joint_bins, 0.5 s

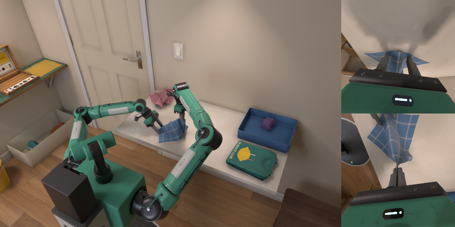R joints 127 21 -111 75 -55 94 -41, 632 -103 931, -1 0 -100, 100 1 -1, 2. L joints 97 38 -86 99 108 -63 -22, 615 51 798, 11 -57 -81, 99 16 2, 50. Torso joints 320. Base. Camera -439 -682 1952, 66 41 -63, 49 -87 -5

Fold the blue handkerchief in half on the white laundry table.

128 128 128 128 128 128 128 12 128 128 128 127 129 128 127 87 128 128 128 128
